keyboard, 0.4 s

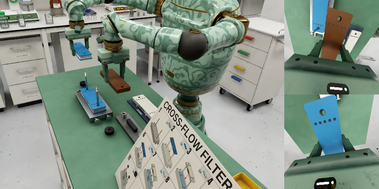R -292 418 1079, 1 100 0, -87 1 -49, 58. L -97 417 812, -1 100 -1, 87 1 49, 56. Base. Camera 591, 2 52 86, 100 -3 0

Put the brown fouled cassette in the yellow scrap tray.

R> x10 L> d105 f4 s43 x10
